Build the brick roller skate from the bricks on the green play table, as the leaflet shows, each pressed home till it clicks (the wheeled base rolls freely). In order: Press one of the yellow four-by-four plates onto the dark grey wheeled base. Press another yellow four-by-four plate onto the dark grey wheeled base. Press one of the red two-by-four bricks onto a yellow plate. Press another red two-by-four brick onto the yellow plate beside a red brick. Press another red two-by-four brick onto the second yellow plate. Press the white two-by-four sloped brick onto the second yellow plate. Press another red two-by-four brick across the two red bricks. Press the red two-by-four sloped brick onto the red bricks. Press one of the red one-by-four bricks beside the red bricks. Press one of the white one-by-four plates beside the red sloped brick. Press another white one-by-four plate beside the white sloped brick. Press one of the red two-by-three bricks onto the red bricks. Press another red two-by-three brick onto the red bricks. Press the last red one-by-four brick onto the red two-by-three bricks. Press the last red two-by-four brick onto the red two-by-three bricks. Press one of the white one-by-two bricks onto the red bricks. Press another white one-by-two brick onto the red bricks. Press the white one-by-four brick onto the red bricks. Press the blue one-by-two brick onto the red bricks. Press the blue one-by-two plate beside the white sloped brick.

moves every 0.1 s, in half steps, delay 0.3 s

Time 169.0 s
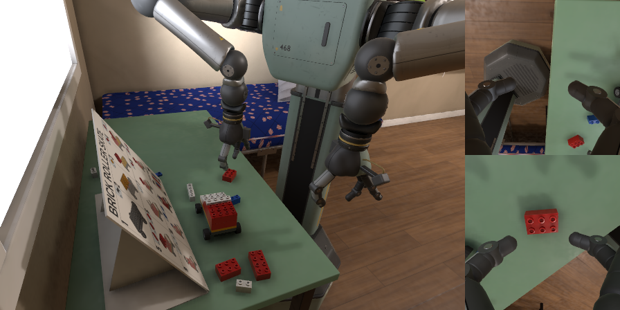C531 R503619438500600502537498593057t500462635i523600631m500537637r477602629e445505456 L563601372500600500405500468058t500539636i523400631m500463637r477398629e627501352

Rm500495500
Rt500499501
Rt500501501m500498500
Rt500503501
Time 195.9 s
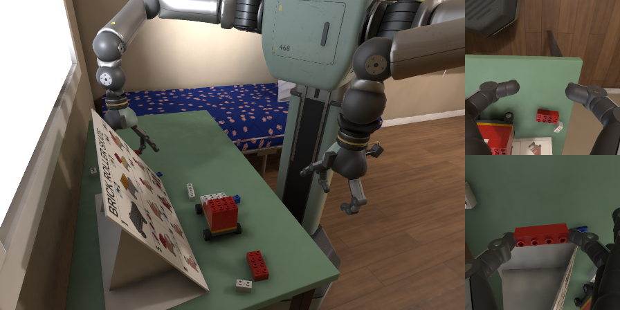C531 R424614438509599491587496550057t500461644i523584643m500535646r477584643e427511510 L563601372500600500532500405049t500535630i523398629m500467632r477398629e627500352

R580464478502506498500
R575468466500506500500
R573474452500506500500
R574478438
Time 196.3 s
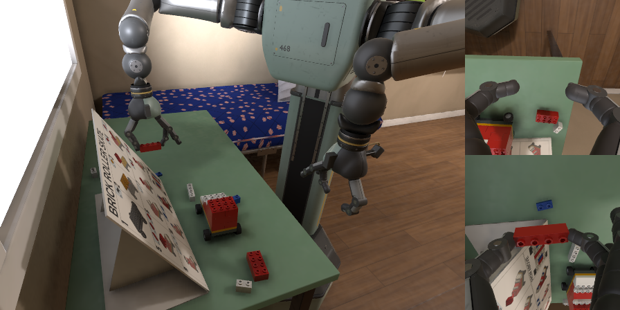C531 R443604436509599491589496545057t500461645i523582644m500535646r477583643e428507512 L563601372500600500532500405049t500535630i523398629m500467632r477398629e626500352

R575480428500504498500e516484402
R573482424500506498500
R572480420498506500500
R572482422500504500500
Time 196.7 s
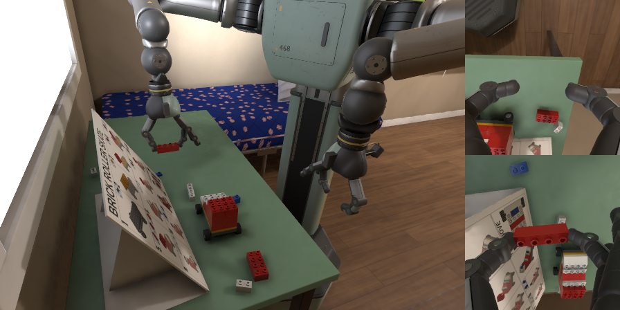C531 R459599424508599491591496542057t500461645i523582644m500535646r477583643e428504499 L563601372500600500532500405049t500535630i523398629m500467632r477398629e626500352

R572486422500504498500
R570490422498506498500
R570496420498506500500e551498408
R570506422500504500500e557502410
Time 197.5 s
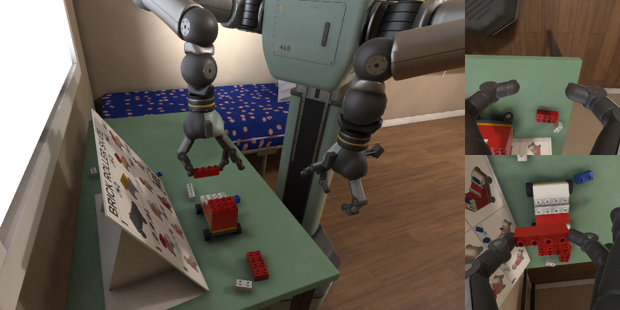C531 R490596389508599491594495534057t500461645i523582644m500535646r477583643e445502457 L563601372500600500532500405049t500535630i523398629m500467632r477398629e626500352

R509520489
R502508498
hold
R500498504
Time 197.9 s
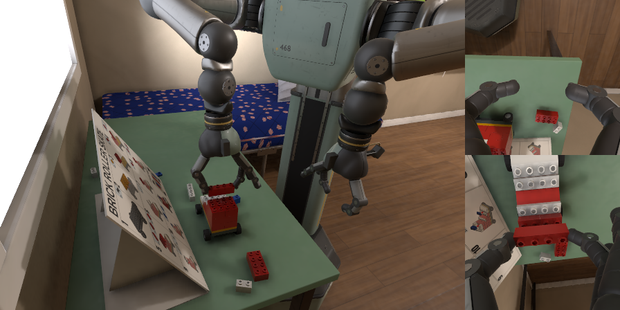C531 R498601380507599490595496532057t500461645i523582644m500535646r477583643e454505446 L563601372500600500532500405049t500535630i523398629m500467632r477398629e626500352

hold
hold
hold
R498500504
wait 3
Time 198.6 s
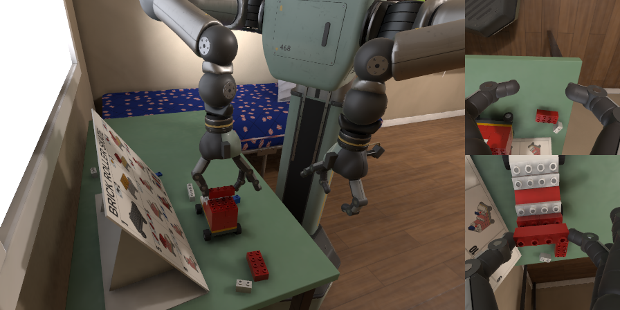C531 R498602380508599490595496532057t500461645i523582644m500535646r477583643e454506446 L563601372500600500532500405049t500535630i523398629m500467632r477398629e626500352

R498502502
R498506502
R500506502502500500500
R500506502
hold
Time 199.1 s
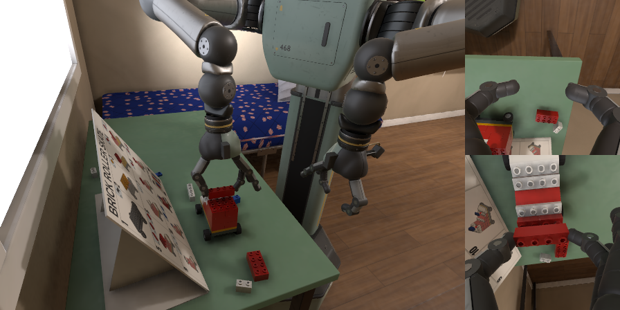C531 R498602380508599490595496532057t500461645i523582644m500535646r477583643e454507446 L563601372500600500532500405049t500535630i523398629m500467632r477398629e626500352

hold
hold
R500498502496500500500
R500500502494500499500
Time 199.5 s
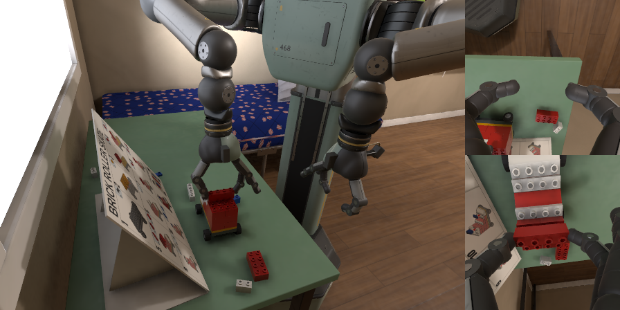C531 R498604380508599491595496532057t500461645i523582644m500535646r477583643e455508445 L563601372500600500532500405049t500535630i523398629m500467632r477398629e626500352

R500502502
R498504502
R498504502
hold
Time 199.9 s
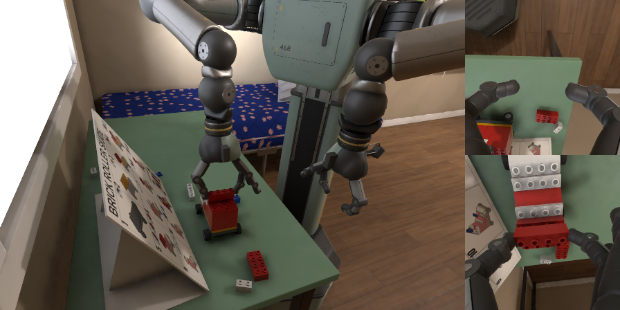C531 R498604379508599489595496532057t500461645i523582644m500535646r477583643e454508446 L563601372500600500532500405049t500535630i523398629m500467632r477398629e626500352

hold
R500506504
R500510504
R500514504
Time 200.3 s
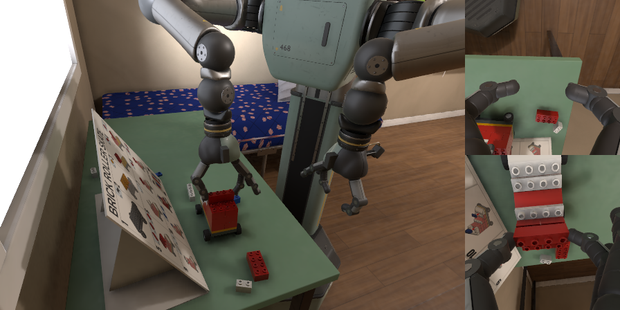C531 R498605379508599488595496532057t500461645i523582644m500535646r477583643e453508446 L563601372500600500532500405049t500535630i523398629m500467632r477398629e626500352

R498518504
R498514504
R499514506
Ri500499500r500499500
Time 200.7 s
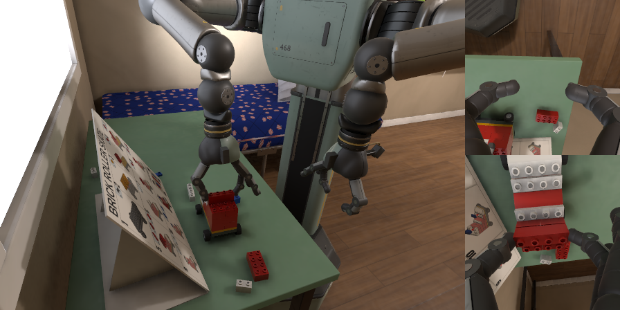C531 R498606379508599488595496532057t500461645i523582644m500535646r477583643e453509446 L563601372500600500532500405049t500535630i523398629m500467632r477398629e626500352

hold
Ri500499500r500498501
Ri500497501r500497501 Lt500505505m500495505
Lt500516513m500482513
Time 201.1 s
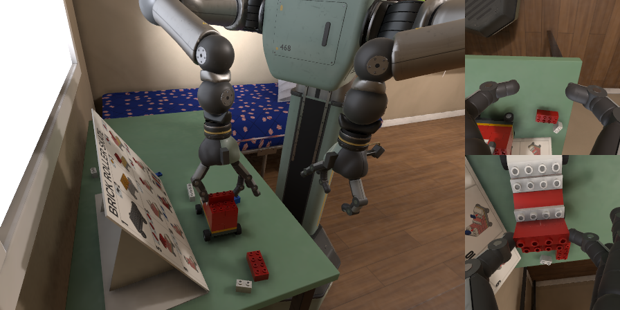C531 R498606379508599488595496532057t500461645i523581644m500535646r477582644e453509446 L563601372500600500532500405049t500535630i523398629m500467632r477398629e626500352

Lt500530515m500468514
Lt500534510m500466509
Lt500522504m500478502
Lt500514499m500490500
hold
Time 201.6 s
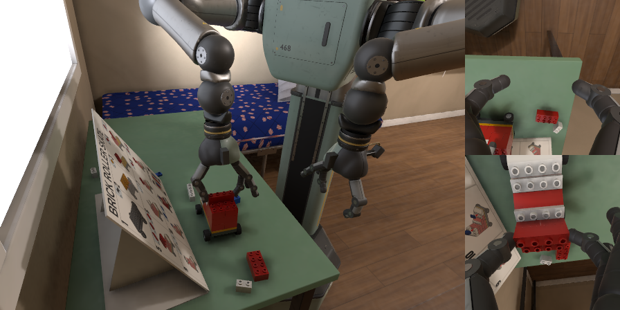C531 R498606379508599488595496532057t500461645i523578645m500535646r477579645e453509446 L563601372500600500532500405083t500549642i523398629m500449644r477398629e626500352

hold
R499508506t500520496m500471492r500499500 L496492502500516500500t500499500m500502500
R498504504t500507500m500490499r500499500 L492488503500534500500t500495500m500506500
R500502504t500499500m500500501r500501500 L488488503500540500500t500492500m500509500
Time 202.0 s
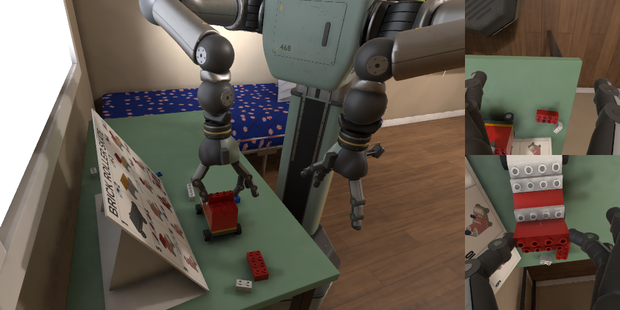C531 R498606379508599488595496532057t500461645i523578645m500535646r477579645e453509446 L563601372500600500532500405126t500574645i523398629m500425647r477398629e626500352

R500500504r500501500 L484492506500538500500t500490499m500510499
R500498504t500499500m500499500 L484496506500536500500t500490499m500510499
R500494504t500499500m500500499 L484496506502538500500t500492499m500510499e480490498
R499476508t500497500m500502499 L483496506502538502500t500493500m500510500
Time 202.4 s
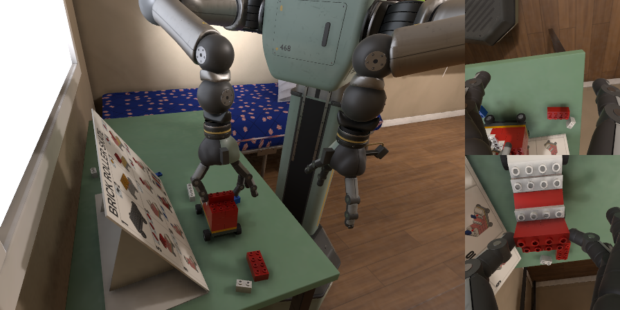C531 R498606379508599488595496532059t500460645i523578645m500537646r477578645e453509446 L562600372500600500513500401120t500570646i523398629m500432647r477398629e625499352

R494458517t500494500i500508496m500507500r500508496 L483496506500538500500t500494500m500510500
R480456544502500502500t500492500i500516491m500508500r500514492 L483498506500538500500t500494500m500506500
R465464572t500495500i500517490r500516491e461468550 L483498506500538500500t500493500m500505500
R455480591504500504500t500498500i500515490m500503500r500513491e452478563 L483498506500538500500t500492500m500503500
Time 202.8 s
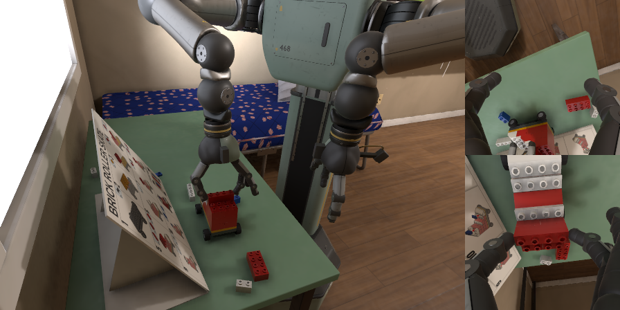C531 R498604380508599488595496532063t500458645i523578645m500538646r477579645e453508447 L558599373500600501485501401097t500560645i523398629m500445646r477398629e622497352

R452492599504500504500i500510492m500501500r500510492e453488569 L483498506500538500500t500499500i500501501m500509500r500501501
R452498599506500503500t500501500i500507495r500507494 L484498506500538500500t500503500i500499500m500502500r500499500
R452498597506500503500r500505496e461484572 L484498506500538500500t500500499
R452500601506500503500t500501500i500502498e468474576 L484498504500538500500t500495499
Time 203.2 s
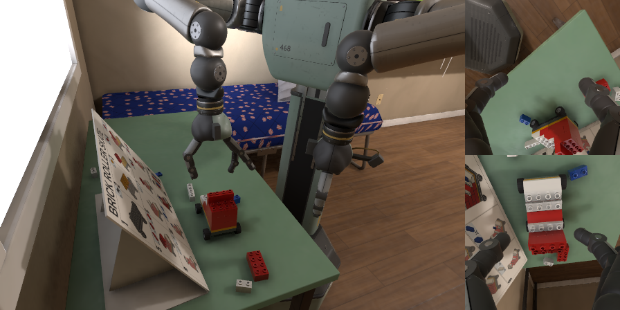C531 R491597393507599490595497532077t500451645i523595635m500546646r477595636e445502457 L554599373501600501457501410083t500553645i523398629m500452646r477398629e617496351

R454500599504498504500i500501499r500501499e470482580 L484498504500536500500t500495500m500498500
R454500599504498504500e471494585 L484498506500536500500
R452498597506500503500e475500587 L484498506500538500500
R452500599506500503500e479502593 L484500504500538500500t500499500
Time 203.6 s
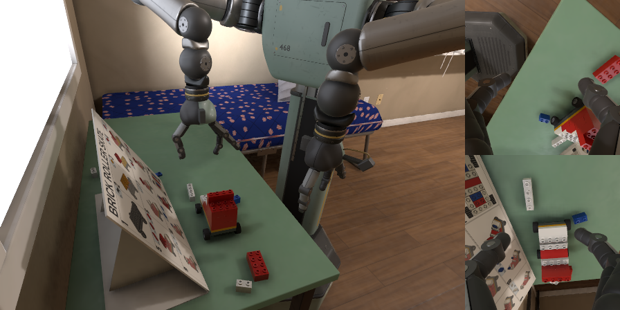C531 R480596415504600494595498532076t500452645i523602630m500546646r477602629e436498474 L551599374501600501432501426080t500552645i523398630m500454646r477397629e612495351

R456504595506500503500 L484500502500538500500
R464516576504500504500 L484498502500538500500
R475528553504500504500 L484498502500538500500e478492502
R489522529 L484500502500538500500e478490502
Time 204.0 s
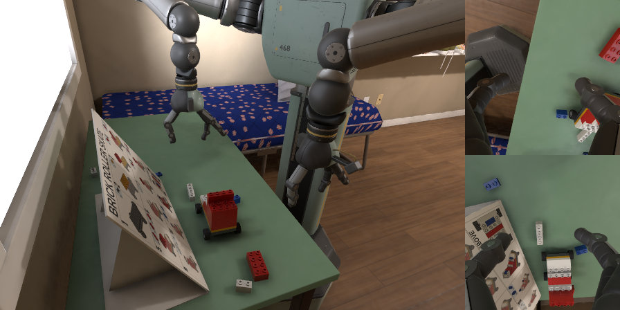C531 R470596437502600497595499533076t500452645i523603629m500546646r477602629e430498495 L547599375502600501414502448078t500549645i523399630m500453646r477397629e608494351

L484500500500536500500e478494502
L486500497500536500500e480494502
L486498497500538500500
L486498499500538500500
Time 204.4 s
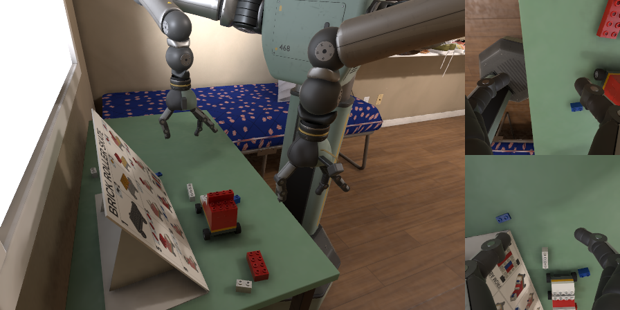C531 R464601449500600500595500533076t500452645i523603629m500546646r477602629e428501506 L543599375502600500403502475077t500548645i523399630m500453646r477397629e603493352

R500498502 L484498500500538500500
L486498497500538500500
L485498495500538500500
L487500493500538500500
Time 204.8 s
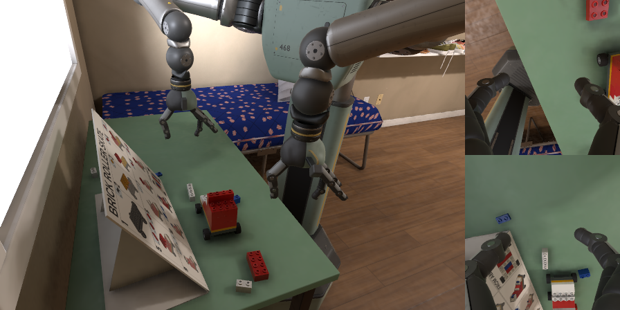C531 R464601449500600500595500533076t500452645i523603629m500546646r477602629e428501506 L539599374503600499400503504077t500548645i523399630m500453646r477397629e599491353

L487500493500536500500
L487498491500538500500
L487498491500538500500e484490506
L489498491500536500500e486490505
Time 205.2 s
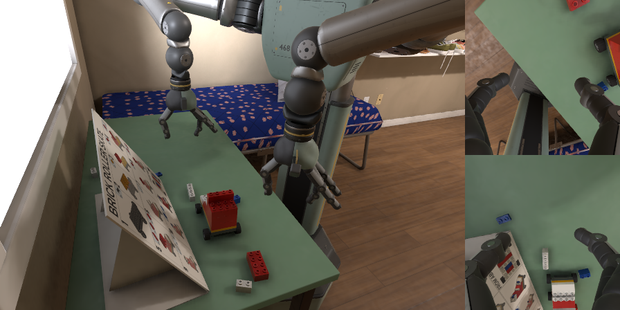C531 R464601449500600500595500533076t500452645i523603629m500546646r477602629e428501506 L536599373503600499405503532077t500548645i523399630m500453646r477397629e595491353

L489498491500538500500e486492505
L491500491500538500500
L491500489500538500500
L491498489500536500500
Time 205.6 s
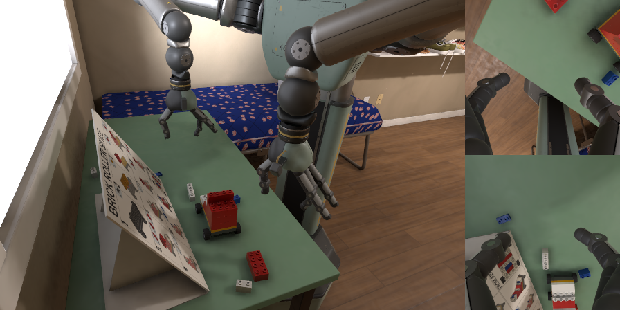C531 R464601449500600500595500533076t500452645i523603629m500546646r477602629e428501506 L533598371503600498418503558077t500548645i523399630m500453646r477397629e592489354

L491498489498538500500
L493498487498538500500
L493500487500538500500
L495500486500536500500
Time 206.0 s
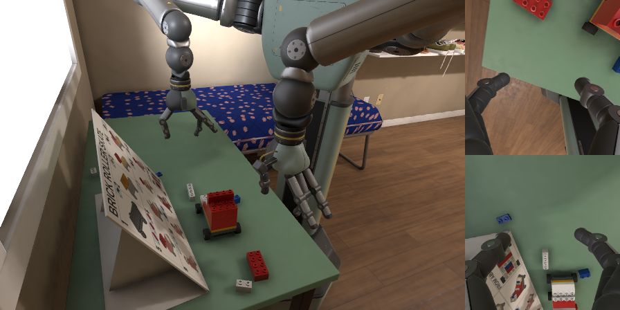C531 R464601449500600500595500533076t500452645i523603629m500546646r477602629e428501506 L530599368502600497438504579077t500548645i523399630m500453646r477397629e590488355

L492500483500536502500
L480508460500526502500
L469522435500512500500
L469552437500504500500e458534500
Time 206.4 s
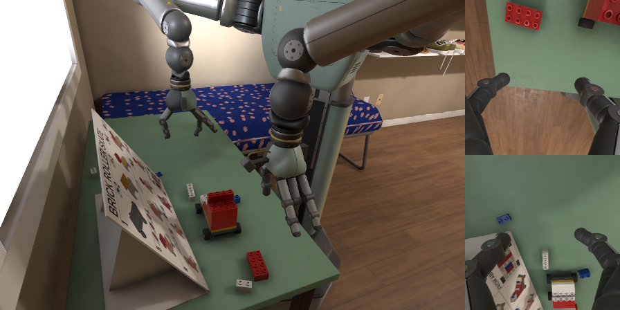C531 R464601449500600500595500533076t500452645i523603629m500546646r477602629e428501506 L528599365502600496463504593077t500548645i523399630m500453646r477397629e589487356

L477572454
L490550477
L499516494
hold
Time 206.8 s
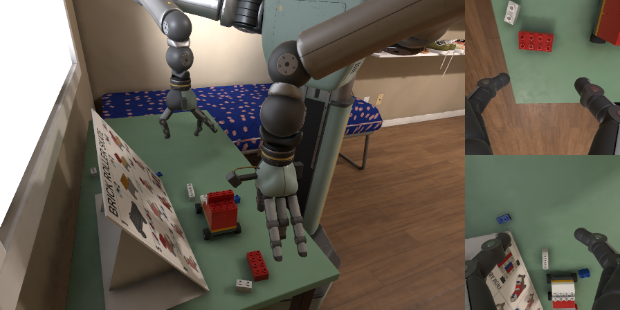C531 R464601449500600500595500533076t500452645i523603629m500546646r477602629e428501506 L522604354501600496476504597077t500548645i523399630m500453646r477397629e584490356

hold
hold
hold
R502500498
